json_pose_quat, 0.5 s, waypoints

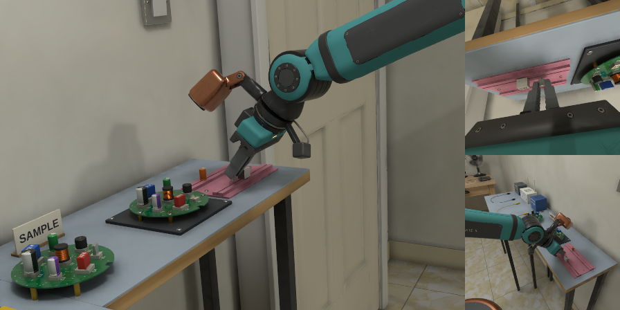R 640 -77 36, 63 -6 -77, 9 100 0, 11. Camera 151 875 342, 44 -86 -25, -89 -44 -7
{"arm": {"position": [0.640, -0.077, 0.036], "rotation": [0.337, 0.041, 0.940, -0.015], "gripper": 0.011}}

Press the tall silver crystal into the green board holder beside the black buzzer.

{"arm": {"position": [0.645, -0.010, 0.088], "rotation": [0.339, 0.039, 0.940, -0.015], "gripper": 0.000}}
